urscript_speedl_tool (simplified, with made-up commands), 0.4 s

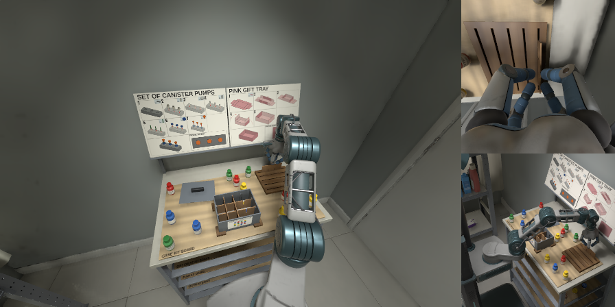R 261 588 716, -2 100 8, 52 -6 85, 22, tips 0 -21 157, 20 0 157, 0 20 157, -21 0 157. Base. Camera 705, 0 60 80, 100 0 0

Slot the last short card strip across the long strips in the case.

speedl(in_tool([0.005, 0.006, 0.066, 0.00, 0.00, -0.02]), a=5)
rq_move(218)
set_thumb([0.000, 0.000, 0.000])
set_index([0.000, 0.000, 0.000])
set_middle([0.000, 0.000, 0.000])
set_ring([0.000, 0.000, 0.000])
set_base([0.000, 0.000, 0.000])
